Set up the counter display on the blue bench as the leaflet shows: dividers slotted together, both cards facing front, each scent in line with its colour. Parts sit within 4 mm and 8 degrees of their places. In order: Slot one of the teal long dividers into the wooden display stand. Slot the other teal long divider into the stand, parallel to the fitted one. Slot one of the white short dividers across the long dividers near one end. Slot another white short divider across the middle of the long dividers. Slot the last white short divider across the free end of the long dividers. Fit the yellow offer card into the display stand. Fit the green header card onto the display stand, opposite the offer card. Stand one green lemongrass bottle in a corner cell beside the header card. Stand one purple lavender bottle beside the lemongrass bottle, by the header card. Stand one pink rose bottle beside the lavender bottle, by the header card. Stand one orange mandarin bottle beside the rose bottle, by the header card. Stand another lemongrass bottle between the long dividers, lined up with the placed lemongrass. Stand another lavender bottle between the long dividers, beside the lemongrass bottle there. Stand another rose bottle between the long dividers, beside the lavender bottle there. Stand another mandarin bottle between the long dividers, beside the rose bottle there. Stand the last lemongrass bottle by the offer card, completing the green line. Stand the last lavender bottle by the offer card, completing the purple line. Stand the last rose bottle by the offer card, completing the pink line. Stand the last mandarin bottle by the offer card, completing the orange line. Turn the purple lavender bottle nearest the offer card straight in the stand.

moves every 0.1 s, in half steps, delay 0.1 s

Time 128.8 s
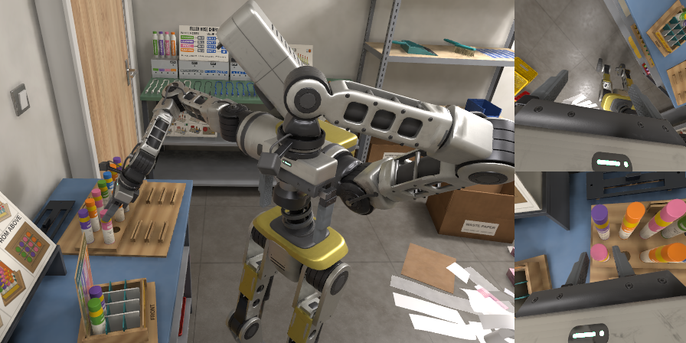C530 R394686492444582488478499598027e440612563 L521597378500600500432500574110e591561377

hold
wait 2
R500488500
R500474500
R500458500
R500450500
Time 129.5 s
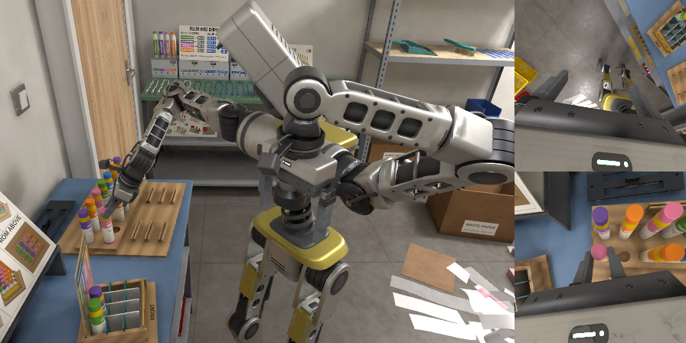C530 R394683492444582488478499598027e442612565 L521597378500600500432500574110e591561377

R500444496500496500500
R504446490500492500500
R511454466500484500500
R521464442500478500500
R525474427500472500500
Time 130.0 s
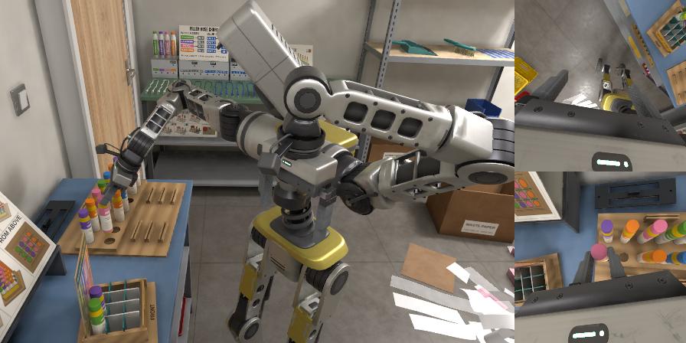C530 R396669488445582483470499595027e442611565 L521597378500600500432500574110e591561377

R528482423500468500500
R532486415498466500500
R536488405498466500500
R538490399500468500500
R538490397500468500500e449496427
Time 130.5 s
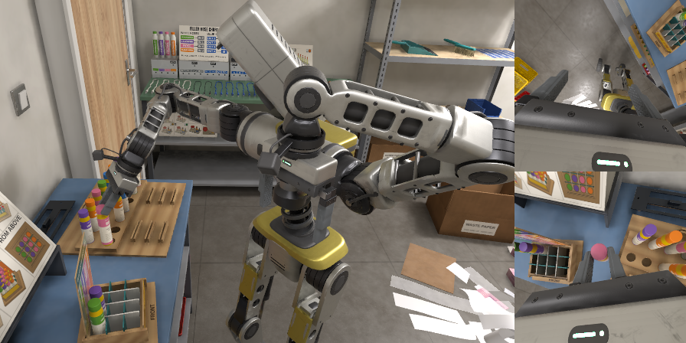C530 R404665465453582468443500582027e431612552 L521597378500600500432500574110e591561377

R538488397500468500500e452492421
R538490399500468500500e460494419
R536496401498472500500e466500417
R528502403498476500500e470498417
R516516414500486500500e478508416
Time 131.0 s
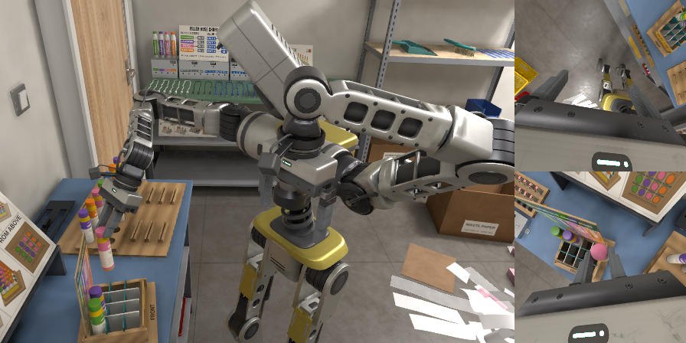C530 R414663438463582456423500564027e420610530 L521597378500600500432500574110e591561377

R505526428e484514424
R497528450e491512450
R491520472
R494512490
hold
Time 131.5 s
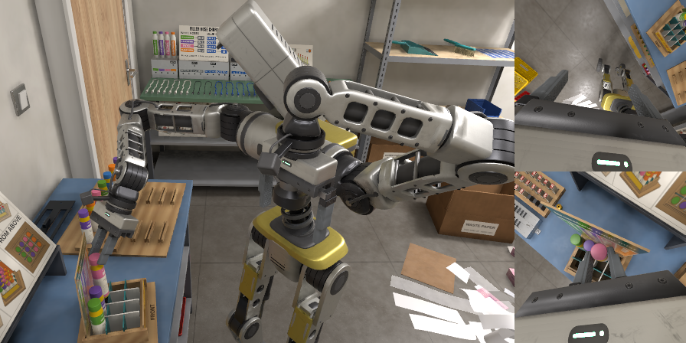C530 R414669423465582455421500561027e418613518 L521597378500600500432500574110e591561377

hold
R500498500
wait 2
R498506498500498502500
R496514498
R496528500
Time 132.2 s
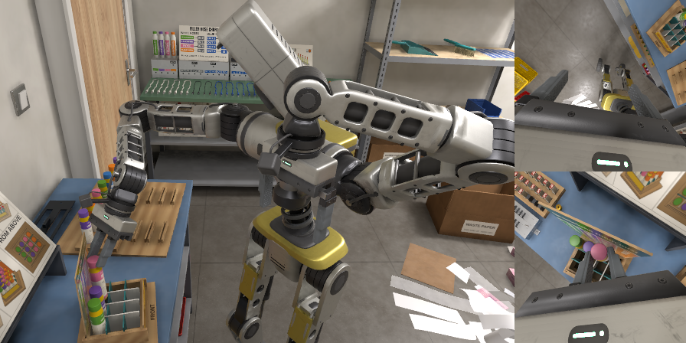C530 R413670423465582455420499560027e418614518 L521597378500600500432500574110e591561377

R498536500
R500540500
R502540500
R500538500
R500534500
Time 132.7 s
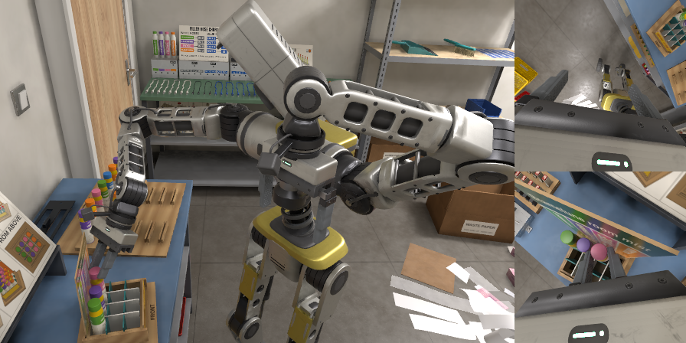C530 R413680423465582455420499560027e418619516 L521597378500600500432500574110e591561377

R500526500
R500518500500500500510
R500508500500500500505
hold
hold
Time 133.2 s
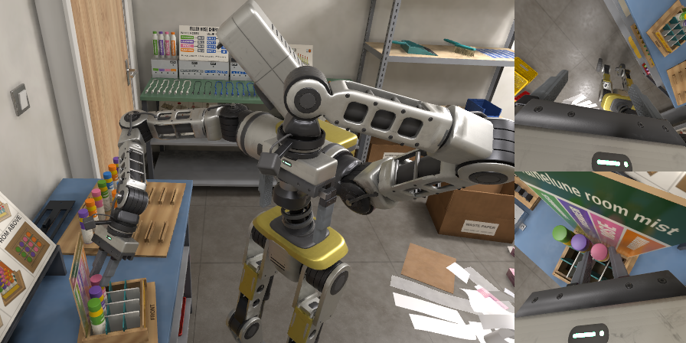C530 R413685423465582455420499560032e419621516 L521597378500600500432500574110e591561377

hold
hold
hold
hold
R504488504
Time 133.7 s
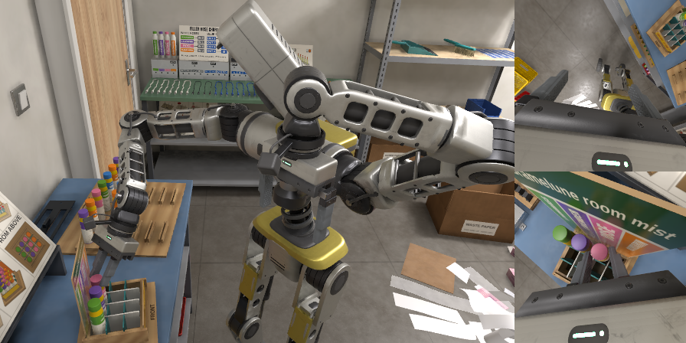C530 R413685423465582455420499560032e419621516 L521597378500600500432500574110e591561377

R506472512500500500512e498480514
R508454524
R505444540
R495444564
R486452586500502500500
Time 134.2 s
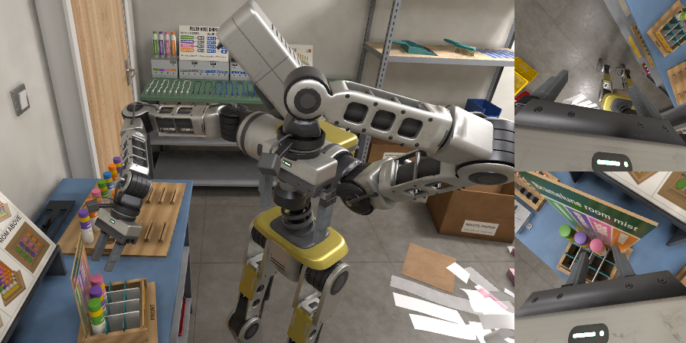C530 R414673432465582455420499560044e420615526 L521597378500600500432500574110e591561377

R480460596500504500500
R478462598500506500500
R478464600500506500500
R476466603500504500500
R476468603500506500500
